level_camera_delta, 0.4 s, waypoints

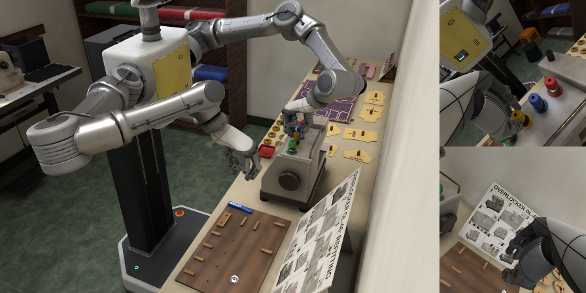R 34 603 781, 0 100 0, 90 0 -43, 26, tips 15 30 134, 26 72 136, 6 71 135, -11 43 71. L 221 623 1002, 0 100 0, 77 0 -63, 13, tips 16 -34 134, 26 -64 136, 6 -62 135, -12 -47 60. Base. Camera 894, -2 55 83, 100 4 0

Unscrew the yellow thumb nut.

R500500501500500500500t500500500i500500500m500500500r500500499 L503500502500397500487t500481493i497512495m500506498r500501500 B500500500
